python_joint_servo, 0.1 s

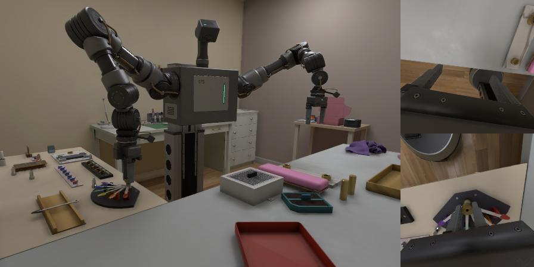R joints -34 127 -16 134 -29 -8 -142, 290 -480 52, 0 0 -100, 99 13 0, 23. L joints -35 129 34 119 -67 23 146, 433 419 212, 0 0 -100, 0 -100 0, 110. Torso joints 668. Base. Camera 1108 -757 365, -80 57 -18, 58 82 2
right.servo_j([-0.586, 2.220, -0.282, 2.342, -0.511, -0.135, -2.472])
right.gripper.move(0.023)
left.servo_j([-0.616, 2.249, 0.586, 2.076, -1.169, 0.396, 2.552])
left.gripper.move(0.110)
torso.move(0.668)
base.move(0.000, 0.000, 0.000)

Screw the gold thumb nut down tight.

right.servo_j([-0.580, 2.210, -0.284, 2.344, -0.512, -0.145, -2.126])
right.gripper.move(0.000)
